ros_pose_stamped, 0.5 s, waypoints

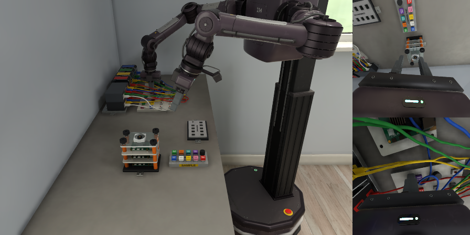R 551 -383 24, 0 0 -100, -93 37 0, 0. L 555 293 249, 34 -17 -93, 47 88 1, 40. Base. Camera 732 1107 640, -19 -86 -47, -97 23 -3
right_pose: {position: {x: 0.5506, y: -0.3829, z: 0.0242}, orientation: {x: -0.559, y: 0.829, z: -0.001, w: 0.001}}
right_gripper: {position: 0.0000}
left_pose: {position: {x: 0.5551, y: 0.2934, z: 0.2491}, orientation: {x: 0.239, y: 0.952, z: -0.044, w: 0.187}}
left_gripper: {position: 0.0402}
base: {forward: 0.0000, left: 0.0000, turn_left: 0.000}

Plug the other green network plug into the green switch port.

right_pose: {position: {x: 0.5446, y: -0.3860, z: 0.0247}, orientation: {x: -0.401, y: 0.916, z: 0.001, w: 0.002}}
left_pose: {position: {x: 0.5550, y: 0.2933, z: 0.2492}, orientation: {x: 0.239, y: 0.952, z: -0.044, w: 0.187}}
